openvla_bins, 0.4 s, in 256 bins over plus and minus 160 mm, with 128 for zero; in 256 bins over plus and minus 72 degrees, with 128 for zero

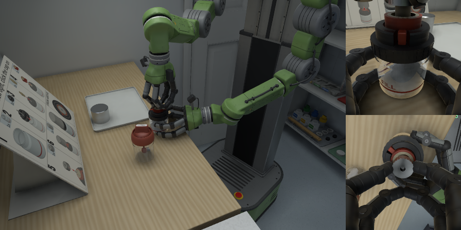R -37 -36 842, 1 82 57, 72 -40 56, 20, tips 18 -18 145, 18 18 145, -18 5 141, -18 -5 141. L -47 25 904, -99 14 6, -4 -57 82, 57, tips 18 35 145, 18 -39 147, -18 -39 147, -18 35 145. Base. Camera 571, -1 -82 -58

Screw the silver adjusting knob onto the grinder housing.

125 129 126 129 154 146 9 128 130 128 128 126 128 128 126 128 128 130 128 128 128 128 128 128 128 86 128 128 128 128 128 128 128 128 128 128 128 128 128 128 128
